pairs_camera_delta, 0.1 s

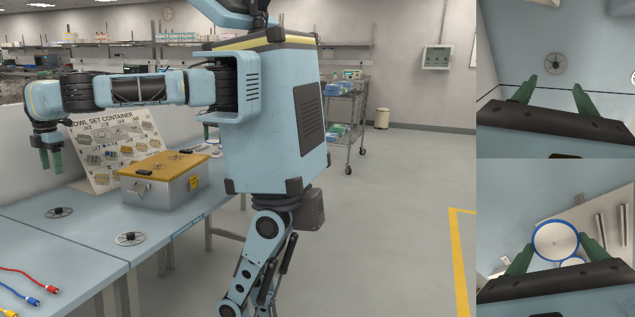R -125 -96 1817, -1 96 28, -79 -18 58, 89. L -595 30 1131, 0 95 30, 80 18 -57, 70. Base. Camera 510, 1 -96 -28

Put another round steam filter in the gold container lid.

R: position x=-12 y=-14 z=-50 rotation rx=+0.0 ry=+1.4 rz=+0.4 grip=-4 | L: position x=+0 y=+0 z=+0 grip=+1 | base forward=+0 left=+0 turn_left=+0.0
